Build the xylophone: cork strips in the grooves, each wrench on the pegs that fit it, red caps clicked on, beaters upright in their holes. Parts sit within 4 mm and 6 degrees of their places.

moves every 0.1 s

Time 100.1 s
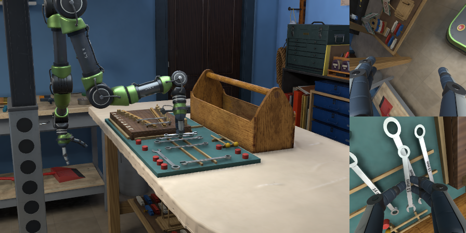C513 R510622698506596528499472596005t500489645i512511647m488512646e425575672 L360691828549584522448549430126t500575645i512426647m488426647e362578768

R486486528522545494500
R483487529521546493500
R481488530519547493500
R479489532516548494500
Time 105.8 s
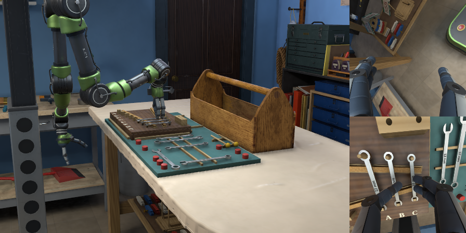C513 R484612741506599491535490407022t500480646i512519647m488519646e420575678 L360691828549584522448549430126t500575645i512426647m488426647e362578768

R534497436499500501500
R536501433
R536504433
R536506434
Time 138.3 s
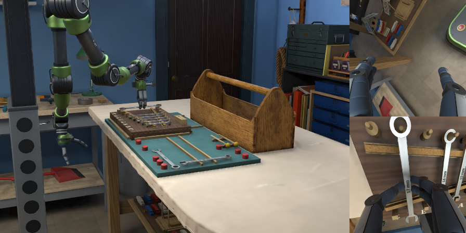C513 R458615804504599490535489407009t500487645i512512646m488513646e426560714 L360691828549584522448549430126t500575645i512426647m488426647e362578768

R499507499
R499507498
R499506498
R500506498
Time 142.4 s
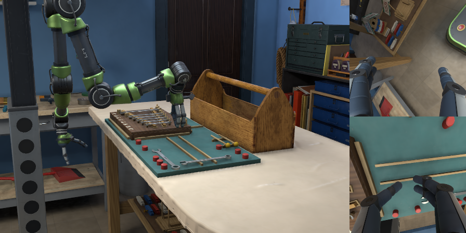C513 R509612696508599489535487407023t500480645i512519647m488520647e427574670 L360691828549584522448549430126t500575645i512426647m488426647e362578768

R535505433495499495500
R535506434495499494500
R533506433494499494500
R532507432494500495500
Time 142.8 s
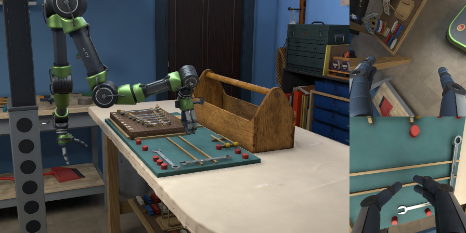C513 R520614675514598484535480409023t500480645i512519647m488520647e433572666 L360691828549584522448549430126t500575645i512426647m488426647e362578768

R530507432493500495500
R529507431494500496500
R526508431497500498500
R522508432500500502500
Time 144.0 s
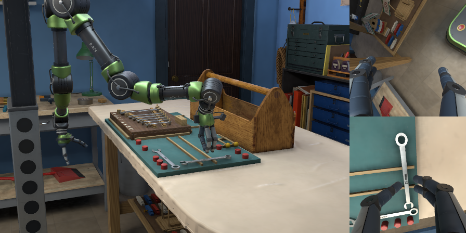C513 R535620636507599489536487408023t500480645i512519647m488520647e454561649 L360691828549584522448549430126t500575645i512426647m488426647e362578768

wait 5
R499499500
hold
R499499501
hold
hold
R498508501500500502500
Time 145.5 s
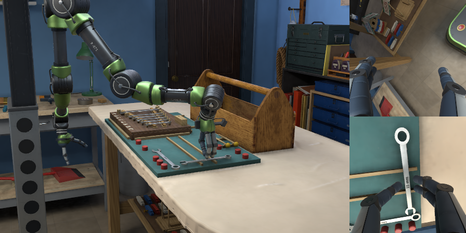C513 R535627636504599490536490407023t500480645i512519647m488520647e456559649 L360691828549584522448549430126t500575645i512426647m488426647e362578768

R498514500
R498509500
R499506500
R499504500
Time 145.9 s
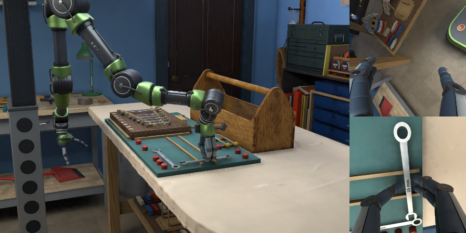C513 R535630636504599490536489407023t500480645i512519647m488520647e457559648 L360691828549584522448549430126t500575645i512426647m488426647e362578768

hold
R499500500
Rt500503500i500496500m500496500
Rt500504500i500495500m500495500
Ri500495500m500495500
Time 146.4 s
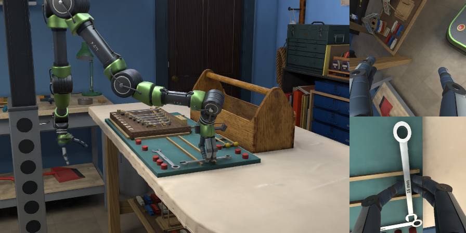C513 R535630636504599490536489407018t500482645i512517647m488517647e457559648 L360691828549584522448549430126t500575645i512426647m488426647e362578768

Rt500504500i500495500m500495500
Rt500504500i500495500m500495500
Rt500504500i500495500m500495500
Rt500499500i500499500m500499500
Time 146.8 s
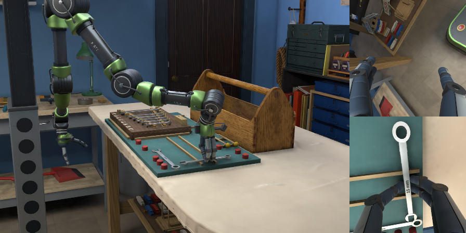C513 R535630636504599490536489407011t500484646i512512647m488512647e457559648 L360691828549584522448549430126t500575645i512426647m488426647e362578768

Rt500505498i500496498m500496498
Rt500512495i500491496m500491496
Rt500516493i500488495m500488495
R499498501
R497493505i500488495m500488495
R494487512499500499500
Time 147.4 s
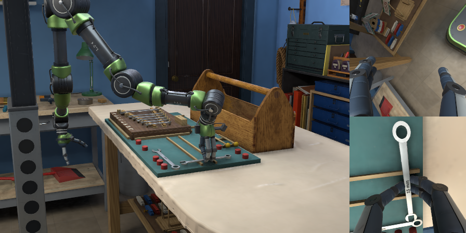C513 R535630636504599490536489407008t500487644i512512646m488512646e457559649 L360691828549584522448549430126t500575645i512426647m488426647e362578768

R488482526499500498500
R483480541498500498500
R479480555498500497500
R477481564498500497500
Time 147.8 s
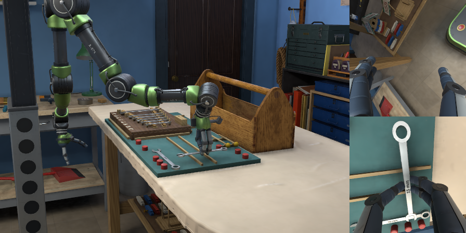C513 R532626644506599489536487408008t500487644i512511646m488512646e449565654 L360691828549584522448549430126t500575645i512426647m488426647e362578768

R474483568
R472484568
R469486567
R466487566501500501500
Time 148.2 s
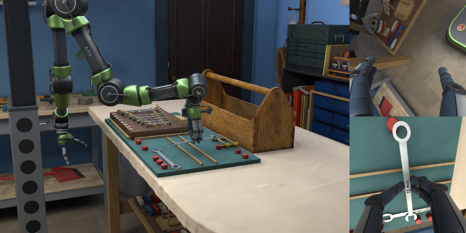C513 R523620668508599487536485408008t500487644i512511646m488512646e439570663 L360691828549584522448549430126t500575645i512426647m488426647e362578768

R464489564502500502500
R463489564503500503500
R463490564
R464490564502500502500
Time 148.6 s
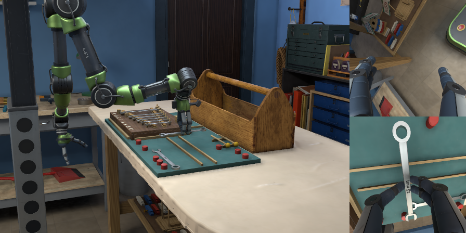C513 R512616688506599488536487408008t500487644i512511646m488512646e430573668 L360691828549584522448549430126t500575645i512426647m488426647e362578768

R465490565502500502500
R465490566
R466490566
R467491566501500501500
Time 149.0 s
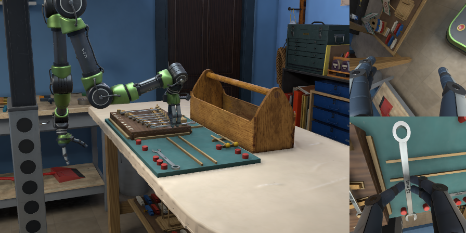C513 R501614709504599489536489407008t500487644i512512646m488512646e425574672 L360691828549584522448549430126t500575645i512426647m488426647e362578768

R467492566
R468492567
R468492567
R468493567
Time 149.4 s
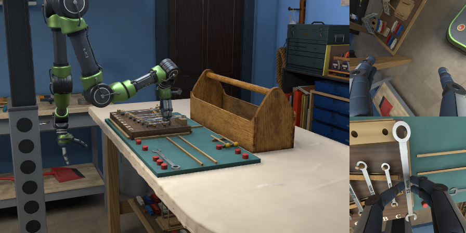C513 R491611730504599489536489407008t500487644i512512646m488512646e424574677 L360691828549584522448549430126t500575645i512426647m488426647e362578768

R468494567
R468494567
R468494567
R468495567
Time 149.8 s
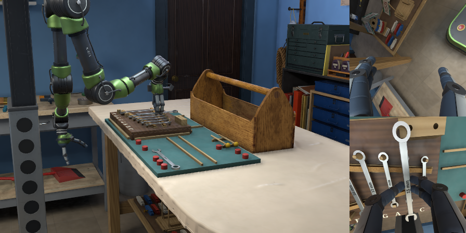C513 R481610752504599489536489407008t500487644i512512646m488512646e424573684 L360691828549584522448549430126t500575645i512426647m488426647e362578768

R468496567
R467497567
R468499566
R468501563
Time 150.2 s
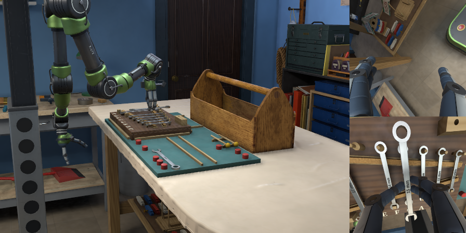C513 R473609771504599489536489407008t500487644i512512646m488512646e425569695 L360691828549584522448549430126t500575645i512426647m488426647e362578768

R473503555
R477504545
R484505531
R489506520
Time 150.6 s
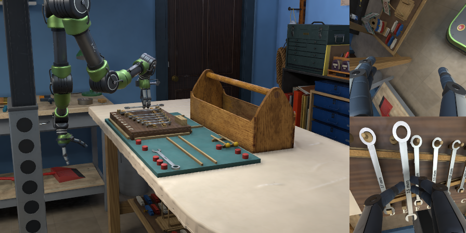C513 R464611790504599489536489408008t500487644i512511646m488512646e426565705 L360691828549584522448549430126t500575645i512426647m488426647e362578768

R494506511
R496505505
R498503502
hold
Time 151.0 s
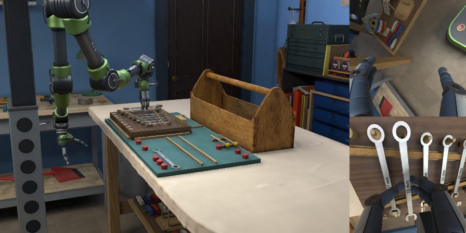C513 R462613793504599490536489407008t500487644i512512646m488512646e426564706 L360691828549584522448549430126t500575645i512426647m488426647e362578768

hold
hold
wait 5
R500499497
hold
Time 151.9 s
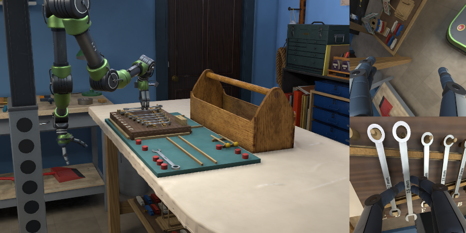C513 R462613793504599490536489407008t500487644i512512646m488512646e426564706 L360691828549584522448549430126t500575645i512426647m488426647e362578768

hold
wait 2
R499500498
R499502498501500499500
R500505497
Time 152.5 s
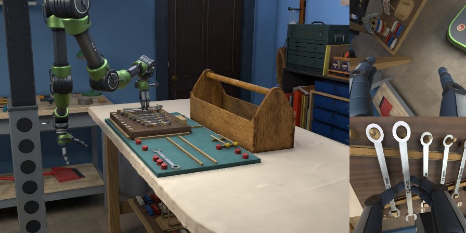C513 R463613793504599490536489407008t500487644i512512646m488512646e425565706 L360691828549584522448549430126t500575645i512426647m488426647e362578768

R500506497501500498500
R500506498
R500506498
R499506499
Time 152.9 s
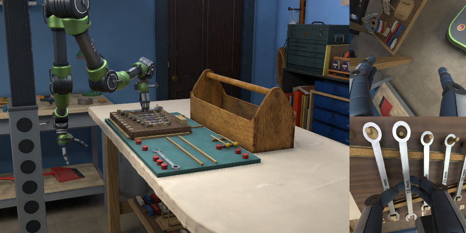C513 R463615792505599491536490407008t500487644i512512646m488512646e425565705 L360691828549584522448549430126t500575645i512426647m488426647e362578768

R499507499
R499507499
R499507498500500501500
R500506498
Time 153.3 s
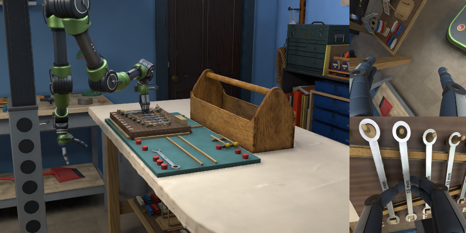C513 R463618792506599491536489407008t500487644i512512646m488512646e425565705 L360691828549584522448549430126t500575645i512426647m488426647e362578768

R500506498500500502500t500509496i500491496m500491496
Rt500503499i500497499m500497499
Rt500499500i500501500m500501500
R500499499500500500500t500498500i500503500m500503500
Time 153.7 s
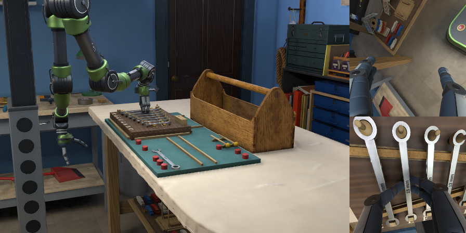C513 R463620792504599491536490407010t500485645i512512647m488512647e425565705 L360691828549584522448549430126t500575645i512426647m488426647e362578768

Rt500497500i500504500m500504500
Rt500497500i500504500m500504500
hold
Ri500503500m500503500
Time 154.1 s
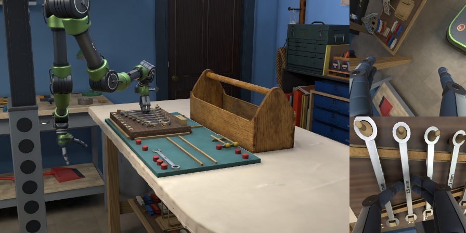C513 R463620792504599490536490407017t500482645i512516647m488516647e425565705 L360691828549584522448549430126t500575645i512426647m488426647e362578768

Rt500499500
hold
Rt500499501
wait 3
R499489499
R499479499
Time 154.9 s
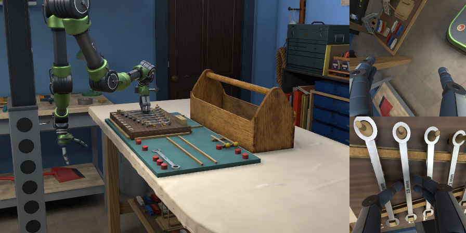C513 R463620792504599490536490407021t500481646i512518647m488518647e425565705 L360691828549584522448549430126t500575645i512426647m488426647e362578768

R499473499
R499475498
R499483498
hold
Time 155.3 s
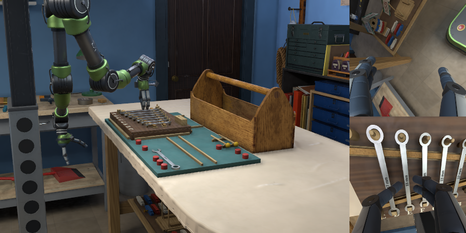C513 R463612792504599491536490407021t500481646i512518647m488518647e425565706 L360691828549584522448549430126t500575645i512426647m488426647e362578768

hold
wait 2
Rt500499500i500501500m500501500
Rt500492502i500508502m500508502
Rt500474505i500526505m500526505
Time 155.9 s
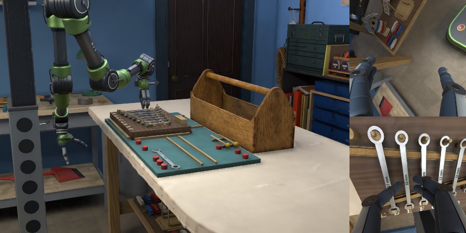C513 R463611792504599490536490407024t500479646i512520647m488520647e426565706 L360691828549584522448549430126t500575645i512426647m488426647e362578768

Rt500457503i500543503m500541503
Rt500456498i500545498m500542499
Rt500469495i500532495m500532495
Rt500484495m500518495
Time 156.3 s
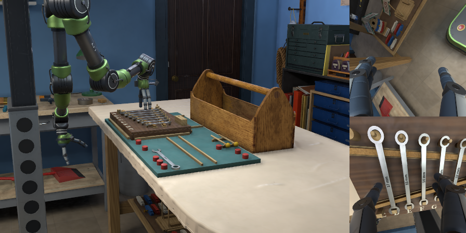C513 R463611792504599490536490407118t500432648i512567649m488565649e426565706 L360691828549584522448549430126t500575645i512426647m488426647e362578768

hold
hold
R500491497t500504500i500497500m500496500
R500483494t500512500i500489499m500488500
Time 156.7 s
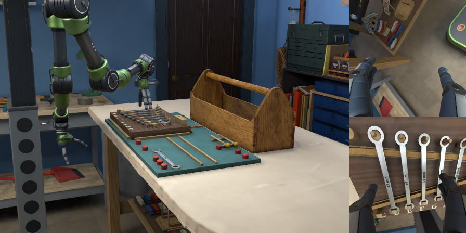C513 R463611792504599490536490407126t500426646i512572647m488572647e426565706 L360691828549584522448549430126t500575645i512426647m488426647e362578768

R502479482499500499500t500512500m500488500
R503481468497500499500t500511499i500490499m500489499
R506486450496500499500t500511500i500489500m500489500
R508491437495500498500t500512500i500488500m500488500
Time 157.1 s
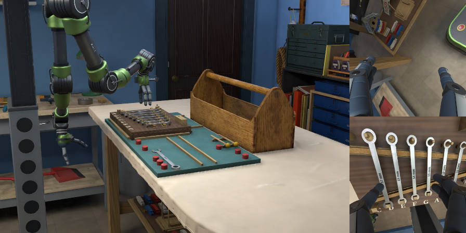C513 R464605787505599489536488408102t500440645i512560646m488558646e425567702 L360691828549584522448549430126t500575645i512426647m488426647e362578768

R509495429495500498500t500512500i500488500m500487500
R509499426494500498500t500512497i500488497m500488496
R509501425494500498500t500512492i500488493m500488491
R510502425494500498500t500513486i500487487m500487485
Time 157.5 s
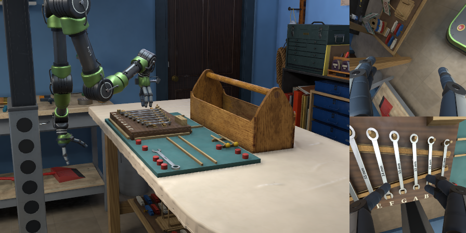C513 R467604762507598484536482408067t500457643i512542644m488540643e421572689 L360691828549584522448549430126t500575645i512426647m488426647e362578768

R510503425494500498500t500512487i500488487m500489488
R510504425494500498500t500511491i500489491m500490493
R509505425494500498500t500510496i500490496m500490497
R509506425494500498500t500509499i500491499m500488499
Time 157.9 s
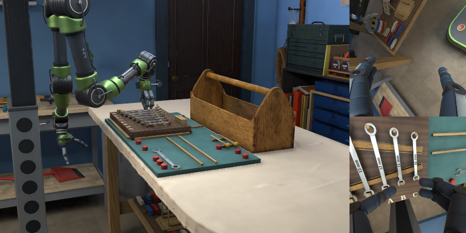C513 R470605739509597478535476410039t500472630i512528631m488527631e415576677 L360691828549584522448549430126t500575645i512426647m488426647e362578768

R509507425494500498500t500505500i500495500m500495500
R509507425494500497500t500505500i500495500m500495500
R509507425493500497500t500501500i500499500m500499500
R508508426493499496500t500503498i500497499m500497499
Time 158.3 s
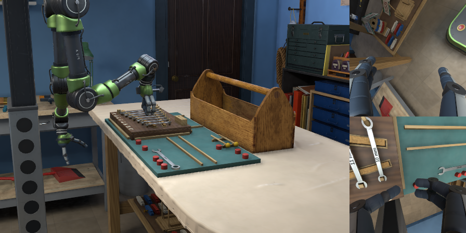C513 R474607715511595472535470411025t500478630i512521631m488520631e407577667 L360691828549584522448549430126t500575645i512426647m488426647e362578768

R508508426493499496500t500503500i500497500m500498500
R508509426493499495500t500503499i500497499m500498499
R508509426493499495500t500507497i500495498m500495498
R508510426492500495500t500501500i500499500m500499500
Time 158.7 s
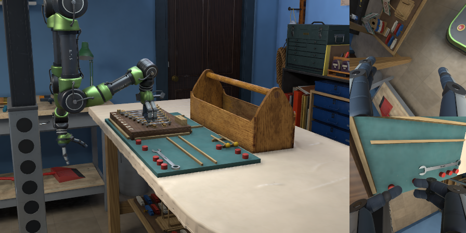C513 R477610692516593466534463414019t500482628i512518630m488517630e398577662 L360691828549584522448549430126t500575645i512426647m488426647e362578768

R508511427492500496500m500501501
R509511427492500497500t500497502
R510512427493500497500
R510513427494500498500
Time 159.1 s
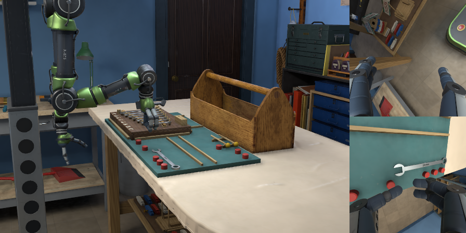C513 R480614669519589459533455417019t500481629i512518630m488518630e392577662 L360691828549584522448549430126t500575645i512426647m488426647e362578768

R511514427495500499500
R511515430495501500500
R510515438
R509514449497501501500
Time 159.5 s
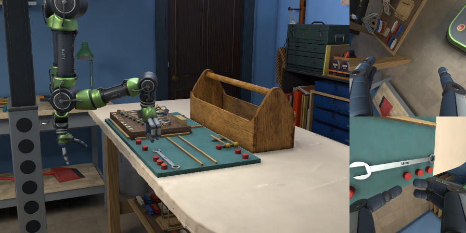C513 R483618647519587455532451419020t500481629i512518630m488518630e393577665 L360691828549584522448549430126t500575645i512426647m488426647e362578768

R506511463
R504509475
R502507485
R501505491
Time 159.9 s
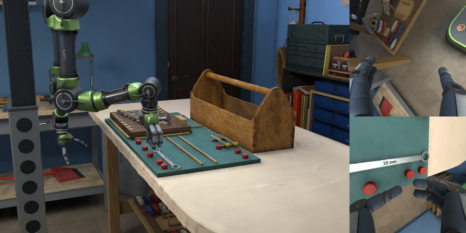C513 R485622637519587454532450419020t500481629i512518630m488518630e397577665 L360691828549584522448549430126t500575645i512426647m488426647e362578768

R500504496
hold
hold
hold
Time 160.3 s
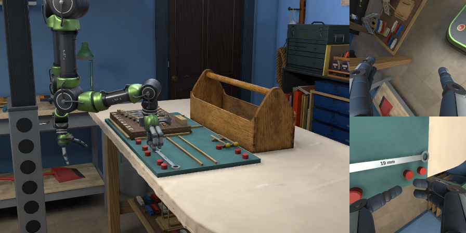C513 R485623636519587454532450419020t500481629i512518630m488518630e397577665 L360691828549584522448549430126t500575645i512426647m488426647e362578768

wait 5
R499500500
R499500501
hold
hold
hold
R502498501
